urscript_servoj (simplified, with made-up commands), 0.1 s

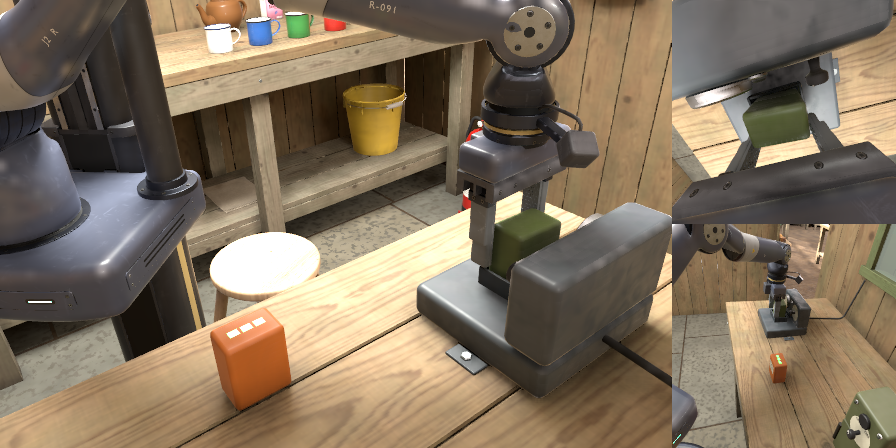R joints -86 63 41 0 76 40, 107 630 81, 0 0 -100, 72 -70 -1, 65. Torso joints 516. Camera 634 562 405, -85 -19 -50, -18 98 -6
servoj([-1.4937, 1.0960, 0.7160, 0.0056, 1.3256, 0.6940])
rq_move(104)
set_torso([0.516])

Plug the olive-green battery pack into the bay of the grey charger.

servoj([-1.4936, 1.0960, 0.7200, 0.0052, 1.3203, 0.6941])
rq_move(88)
